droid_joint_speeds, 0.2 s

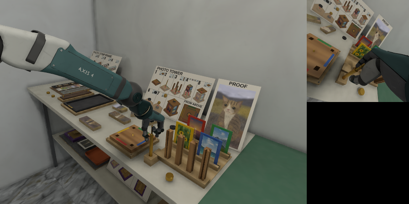R joints 56 63 60 20 6, 494 -617 125, 6 3 -100, 48 -88 0, 20, tips 15 22 124, 15 71 125, 7 43 75. Torso joints 745. Base. Camera -129 -523 535, 91 -13 -39, -12 -99 5

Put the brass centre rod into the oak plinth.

[0.00, 0.01, -0.01, -0.01, 0.00, 0.80, 0.000, 0.000, 0.000, 0.000, 0.000, 0.000, 0.000, 0.000, 0.000, 0.000, 0.000, 0.000, 0.00]
